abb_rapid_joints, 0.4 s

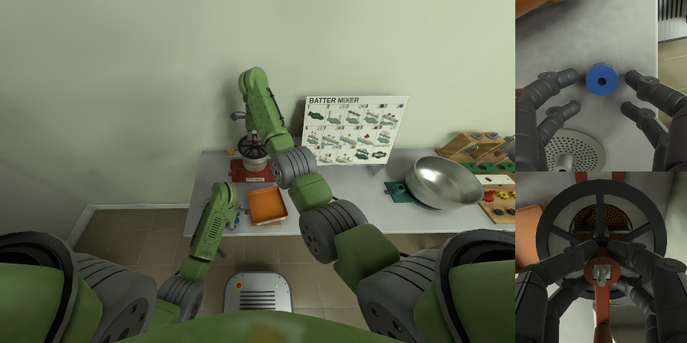R joints -20 53 23 35 123 143 143, 652 11 260, 0 0 -100, 100 1 0, 7, tips 19 -10 146, 18 13 146, -18 15 146, -18 -14 146. L joints -15 -31 52 78 137 123 140, 385 115 18, -1 0 -100, -98 21 1, 43, tips 18 30 146, 18 -30 147, -18 -29 146, -18 29 146. Torso joints 820. Base. Head 0 55. Camera 107 1 796, 58 0 -82, 0 -100 0
T_ROB_R: MoveAbsJ [-20.1,53.2,22.6,34.9,123.5,143.1,143.2], vmax, fine, tool0;
T_ROB_R: g_MoveTo 7.5;
T_ROB_R: Set_thumb [19.2,-10.2,145.9];
T_ROB_R: Set_index [18.4,13.2,145.8];
T_ROB_R: Set_middle [-18.4,15.1,146.1];
T_ROB_R: Set_ring [-18.4,-13.5,145.9];
T_ROB_L: MoveAbsJ [-15.4,-31.1,52.2,78.0,137.3,123.1,140.4], vmax, fine, tool0;
T_ROB_L: g_MoveTo 43.5;
T_ROB_L: Set_thumb [18.3,29.7,146.4];
T_ROB_L: Set_index [18.4,-29.8,146.8];
T_ROB_L: Set_middle [-18.4,-29.4,146.3];
T_ROB_L: Set_ring [-18.4,29.3,146.5];
Set_torso [819.8];
Set_base [0.0,0.0,0.0];
Set_head [-0.3,54.7];

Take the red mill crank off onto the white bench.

T_ROB_R: MoveAbsJ [-20.1,53.5,24.2,34.0,122.0,144.9,141.7], vmax, fine, tool0;
T_ROB_R: g_MoveTo 0.0;
T_ROB_R: Set_thumb [18.2,6.3,137.9];
T_ROB_R: Set_index [18.4,-10.8,133.8];
T_ROB_R: Set_middle [-18.4,-10.4,133.6];
T_ROB_R: Set_ring [-18.4,11.0,133.4];
T_ROB_L: MoveAbsJ [-15.4,-31.2,52.2,78.0,137.3,123.1,140.4], vmax, fine, tool0;
T_ROB_L: Set_thumb [18.3,29.8,147.1];
T_ROB_L: Set_index [18.4,-29.7,146.9];
T_ROB_L: Set_middle [-18.4,-29.7,146.4];
T_ROB_L: Set_ring [-18.4,29.7,146.6];
Set_base [0.0,-0.1,0.0];
Set_head [-0.2,54.7];
